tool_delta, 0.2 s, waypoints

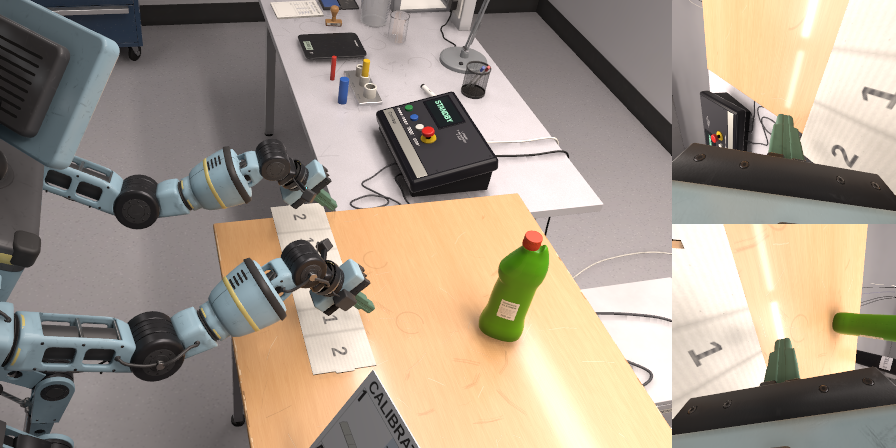R 156 1099 957, 67 72 18, 69 -69 22, 0. L 79 1098 1268, 67 72 18, -70 69 -15, 0. Base. Camera 1154, 6 67 74, 100 -8 0

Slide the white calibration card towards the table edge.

R497497502504500505501 L504502501497501495501 B500500500
